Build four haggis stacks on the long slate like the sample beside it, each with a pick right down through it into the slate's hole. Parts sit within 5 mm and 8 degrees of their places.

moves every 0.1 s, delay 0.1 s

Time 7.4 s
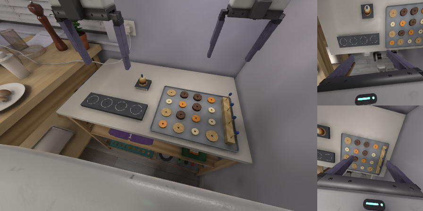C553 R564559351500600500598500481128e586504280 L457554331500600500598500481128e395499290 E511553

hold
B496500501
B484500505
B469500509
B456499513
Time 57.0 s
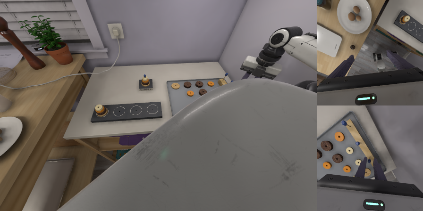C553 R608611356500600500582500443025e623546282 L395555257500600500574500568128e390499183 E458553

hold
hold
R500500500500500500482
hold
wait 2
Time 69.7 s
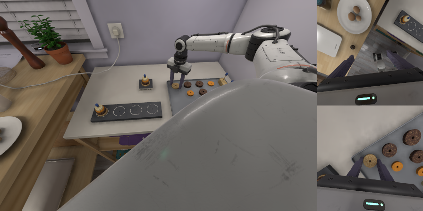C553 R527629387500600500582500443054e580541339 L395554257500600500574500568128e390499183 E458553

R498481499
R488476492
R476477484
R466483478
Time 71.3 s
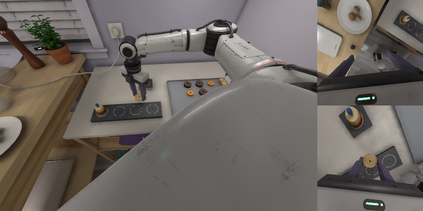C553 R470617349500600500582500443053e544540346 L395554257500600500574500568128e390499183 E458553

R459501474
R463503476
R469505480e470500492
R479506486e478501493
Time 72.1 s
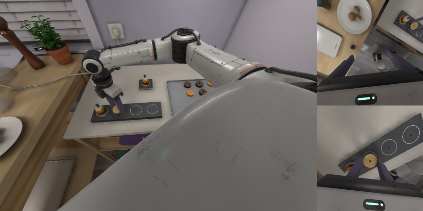C553 R445621333500600500582499443053e519544341 L395555257500600500574500568128e390499183 E458553

hold
hold
hold
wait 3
R500505501
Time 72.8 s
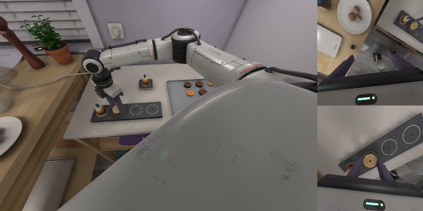C553 R445620333500600500582500443053e520544341 L395554257500600500574500568128e390499183 E458553

R500509501
R500510500
R500508500
R500506500
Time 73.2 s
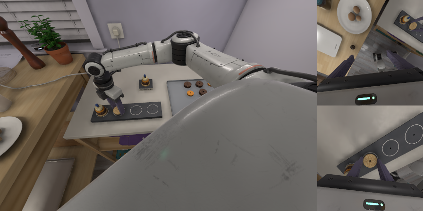C553 R445624334500600500582500443053e519545340 L395554257500600500574500568128e390499183 E458553

R500504500500500500511
hold
hold
hold
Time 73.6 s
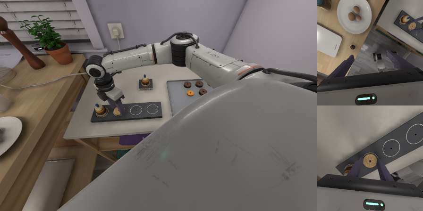C553 R445625334500600500582500443053e519546340 L395554257500600500574500568128e390499183 E458553

hold
hold
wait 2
R501490501
R505480503
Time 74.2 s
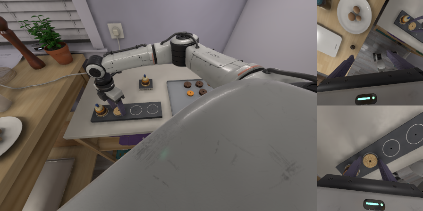C553 R445625334500600500582500443064e519546340 L395554257500600500574500568128e390499183 E458553

R518479509
R532483516500500500495
R541489522e541489511
R545495524
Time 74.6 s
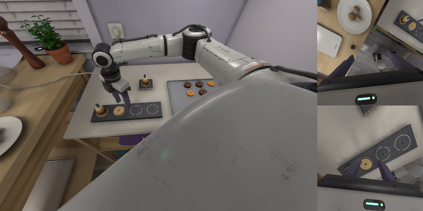C553 R455616339499600500582500443064e528542343 L395554257500600500574500568128e390499183 E458553

R546499524
R547501525
R547502525
R546502524
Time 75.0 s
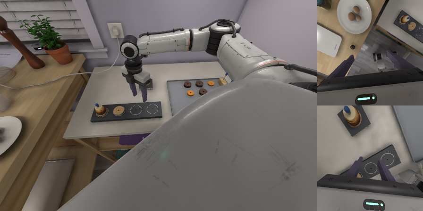C553 R476615350499600500582501443059e548540346 L395554257500600500574500568128e390499183 E458553

R546502524e540496494
R546502525e538496492
R546501525e534497491
R546501524e533498489
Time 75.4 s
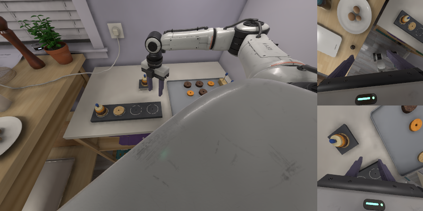C553 R496616362499600500582500443059e567539344 L395554257500600500574500568128e390499183 E458553

R546501525e531498488
R546502525e529498487
R546502524e525497488
R546502525
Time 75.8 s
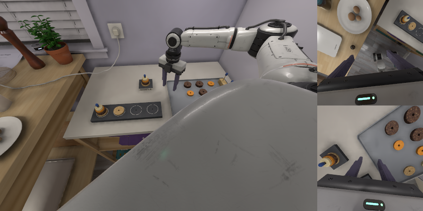C553 R517617373499600500582500443059e581538338 L395554257500600500574500568128e390499183 E458553

R546503525
R545504524
R540504521
R534505518
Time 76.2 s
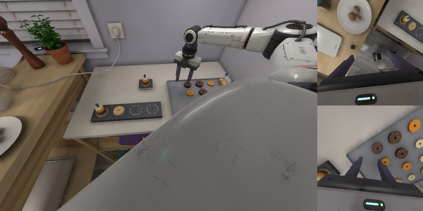C553 R537618384499600499582500443059e590538333 L395554257500600500574500568128e390499183 E458553

R524507513
R515508508
R507505504
hold
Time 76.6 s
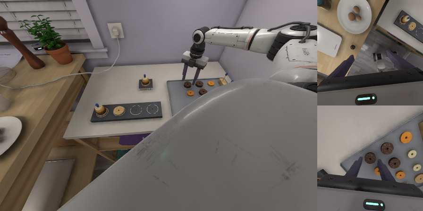C553 R546621389500600499582500443059e593538332 L395554257500600500574500568128e390499183 E458553

hold
hold
R500500500
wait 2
R500508500
R500516500
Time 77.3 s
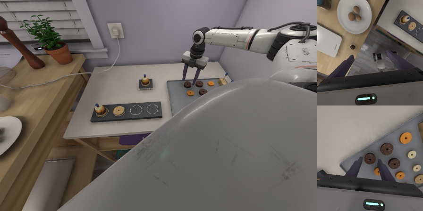C553 R546622389500600500582500443059e593538332 L395554257500600500574500568128e390499183 E458553

R500516500
R499510500
R500505500
hold
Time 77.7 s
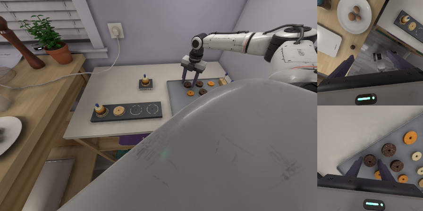C553 R547628389500600500582500443059e592539332 L395554257500600500574500568128e390499183 E458553

R500500500
R499500500500500500485
hold
R500500500
hold
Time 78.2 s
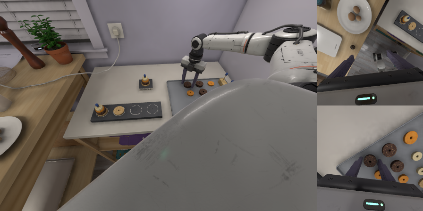C553 R546628389500600500582500443051e591539332 L395554257500600500574500568128e390499183 E458553

hold
hold
R500489500
R498479499
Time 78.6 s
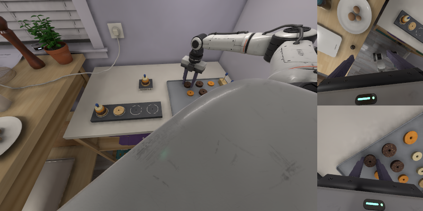C553 R546628389500600500582500443046e591539332 L395554257500600500574500568128e390499183 E458553

R485475492
R471476484
R461483479
R456491477
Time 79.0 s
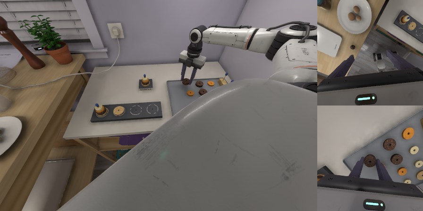C553 R540618385500600500582500443046e592538332 L395554257500600500574500568128e390499183 E458553

R453496476e483497512
R453498475
R453498475
R453499474
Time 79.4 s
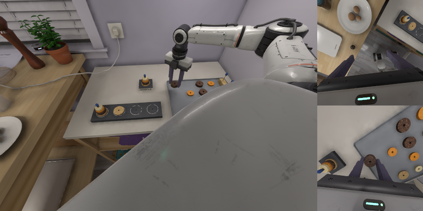C553 R520615374500600500582500443046e584537337 L395554257500600500574500568128e390499183 E458553

R453499475
R453499475
R454499475
R454499475e462499510
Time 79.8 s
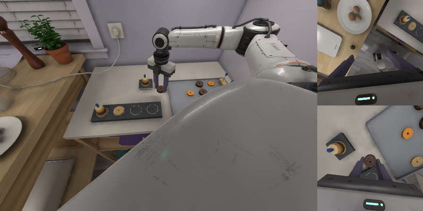C553 R499615363500600500582500443046e571539343 L395554257500600500574500568128e390499183 E458553

R453499475
R453498476
R453498475
R453499475
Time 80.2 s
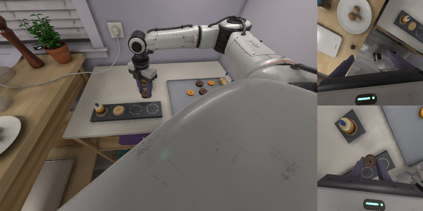C553 R478613352500600500582500443046e552538346 L395553257500600500574500568128e390499183 E458553

R453500475
R454501476e455500494
R459502478
R465504481
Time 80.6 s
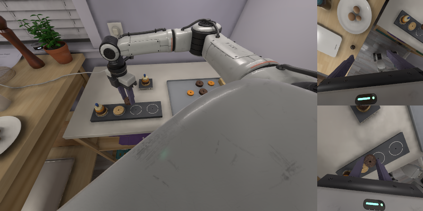C553 R457614340501600500582499443046e532540345 L395554257500600500574500568128e390499183 E458553

R475506487
R485506493
R493504496
hold
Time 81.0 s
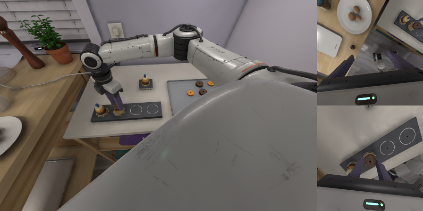C553 R446616334500600500582499443046e520542341 L395554257500600500574500568128e390499183 E458553

hold
hold
hold
R500505500
R500510500
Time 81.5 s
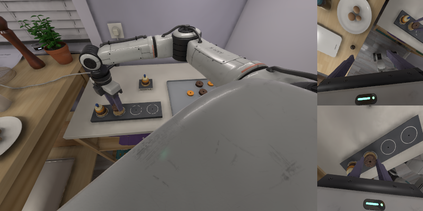C553 R445617334500600500582500443046e520542341 L395554257500600500574500568128e390499183 E458553

R500510500
R500507501
R500505500
R500504500500500500511
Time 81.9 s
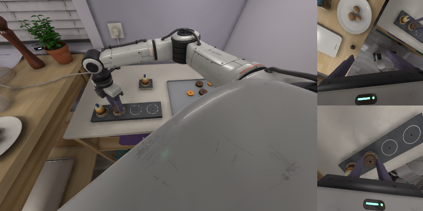C553 R445621334500600500582500443046e520544341 L395554257500600500574500568128e390499183 E458553

hold
hold
hold
hold
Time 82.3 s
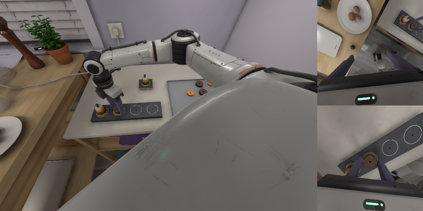C553 R445622334500600500582500443057e519545341 L395554257500600500574500568128e390499183 E458553

hold
R500490500
R503480501
R514477505e514486506
R527479509500500500495e529485510
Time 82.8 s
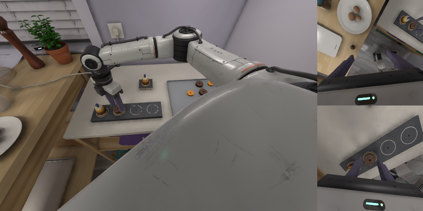C553 R446616334500600500582500443057e520543341 L395554257500600500574500568128e390499183 E458553

R539486513
R546495516
R548499517
R549503516
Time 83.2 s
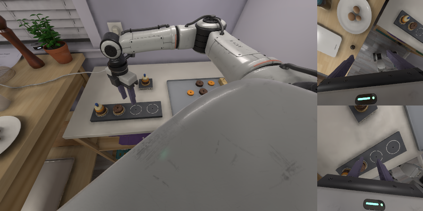C553 R464610340499600500582501443052e537538345 L395553257500600500574500568128e390499183 E458553

R548504516
R548505516e545497496
R548504516
R548504517
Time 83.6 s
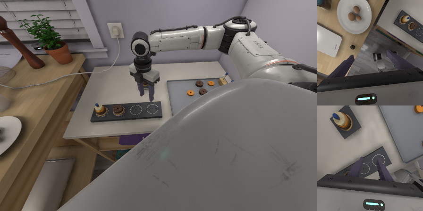C553 R486613348499600500582500443052e558539345 L395554257500600500574500568128e390499183 E458553

R548505517
R548504516
R548503516
R548504516
